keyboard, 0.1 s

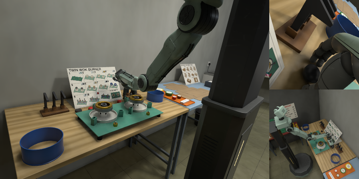R -1 481 1231, 0 100 0, 75 0 66, 58, tips 19 17 149, 31 94 150, 8 94 150, -13 48 80. Base. Camera 503, 3 30 95, 99 -10 0

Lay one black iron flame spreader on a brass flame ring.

> x10 thumb 0 1 0 index 0 -1 0 middle 0 -1 0
